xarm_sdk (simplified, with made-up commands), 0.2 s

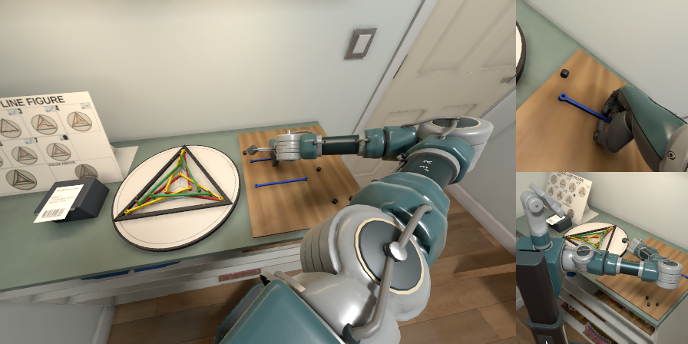R 400 -438 5, 9 -6 -99, 75 -65 11, 5, tips 17 32 106, 18 62 108, 7 43 74, -10 40 66, -21 39 60. Base. Head -45 51. Camera 105 -59 520, 44 -44 -78, -71 -71 0
arm.set_servo_cartesian([400.4, -438.2, 4.6, 173.8, -0.5, 49.2])
arm.set_gripper_position(46)
arm.move_thumb(17.3, 32.3, 105.9)
arm.move_index(17.8, 61.9, 107.9)
arm.move_middle(6.6, 43.0, 74.4)
arm.move_ring(-9.7, 40.2, 65.8)
arm.move_little(-21.4, 39.4, 59.8)
base.move(0.0, 0.0, 0.0)
head.move(-44.9, 51.1)

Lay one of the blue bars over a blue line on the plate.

arm.set_servo_cartesian([400.4, -438.4, 4.1, 173.7, -0.5, 49.2])
arm.set_gripper_position(0)
arm.move_thumb(17.3, 36.2, 106.9)
arm.move_index(17.8, 56.9, 107.9)
arm.move_middle(6.5, 43.1, 74.7)
arm.move_ring(-9.6, 40.2, 65.3)
arm.move_little(-21.2, 39.5, 59.7)
base.move(-0.1, 0.1, 0.0)
head.move(-44.8, 51.1)
